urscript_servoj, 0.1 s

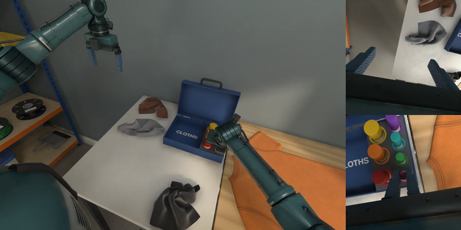R joints 66 54 -70 100 54 -70 47, 576 -281 77, 53 -1 -85, -1 -100 0, 13. L joints 103 21 -71 44 82 -115 24, 595 229 309, 0 0 -100, 0 -100 0, 110. Torso joints 363. Base. Camera 78 -235 605, 73 24 -64, 35 -93 5
servoj([1.1586, 0.9463, -1.2269, 1.7397, 0.9376, -1.2155, 0.8254]) # right
rq_move(225) # right
servoj([1.8020, 0.3627, -1.2455, 0.7751, 1.4297, -2.0095, 0.4168]) # left
rq_move(0) # left
set_torso([0.363])
set_base([0.000, 0.000, 0.0000])

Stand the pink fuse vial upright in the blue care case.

servoj([1.1493, 0.9446, -1.2295, 1.7359, 0.9297, -1.2061, 0.8274]) # right
rq_move(233) # right
